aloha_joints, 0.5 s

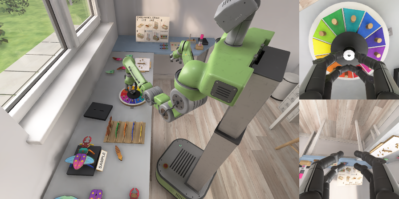R joints 28 -2 39 101 131 122 55, 527 -463 147, 51 -40 -76, 62 79 0, 25, tips 18 -21 146, 18 20 146, -18 20 146, -18 -20 147. L joints -18 26 40 43 124 142 65, 599 30 51, 0 0 -100, -21 98 0, 19, tips 18 17 146, 18 -18 146, -18 -5 141, -18 5 142. Torso joints 590. Base. Camera -72 652 840, 44 -56 -70, -78 -63 2
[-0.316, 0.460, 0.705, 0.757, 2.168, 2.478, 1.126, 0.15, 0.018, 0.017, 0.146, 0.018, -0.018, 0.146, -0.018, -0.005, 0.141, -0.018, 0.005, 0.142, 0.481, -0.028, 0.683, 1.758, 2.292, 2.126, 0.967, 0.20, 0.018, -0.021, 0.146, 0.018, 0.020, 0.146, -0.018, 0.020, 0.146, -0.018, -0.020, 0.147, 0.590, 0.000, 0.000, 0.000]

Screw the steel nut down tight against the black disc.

[-0.352, 0.407, 0.875, 0.591, 2.245, 2.375, 0.085, 0.03, 0.018, -0.013, 0.130, 0.018, 0.023, 0.121, -0.018, 0.022, 0.123, -0.018, -0.023, 0.123, 0.481, -0.029, 0.683, 1.759, 2.292, 2.126, 0.966, 0.20, 0.019, -0.021, 0.146, 0.018, 0.021, 0.147, -0.018, 0.020, 0.147, -0.018, -0.020, 0.147, 0.591, 0.000, 0.000, 0.000]
